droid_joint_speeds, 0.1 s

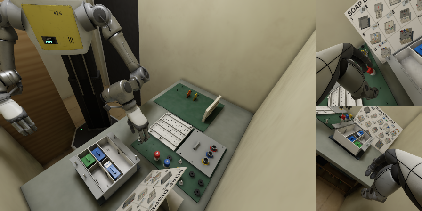R joints 8 19 -25 131 25 -86 2, 505 -123 177, 7 6 -100, 76 64 9, 33, tips 14 26 135, 25 75 135, 6 76 135, -11 76 131. L joints 19 32 -21 107 4 -94 64, 621 366 164, 1 0 -100, -80 -60 -1, 53, tips 13 -16 134, 25 -86 136, 7 -84 136, -11 -44 71. Torso joints 881. Base. Camera 1049 342 752, -71 19 -67, 20 98 6

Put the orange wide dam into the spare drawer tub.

[0.00, 0.00, 0.00, 0.00, 0.00, 0.00, 0.00, 0.68, 0.000, 0.000, 0.000, 0.000, 0.000, 0.000, 0.000, 0.000, 0.000, 0.000, 0.000, 0.000, -0.67, 0.34, 0.46, 0.50, 0.22, 0.19, -0.19, 0.67, 0.005, -0.021, 0.000, 0.000, 0.039, 0.000, 0.000, 0.034, 0.000, 0.000, 0.000, 0.000, 0.000, 0.000, 0.000, 0.00]
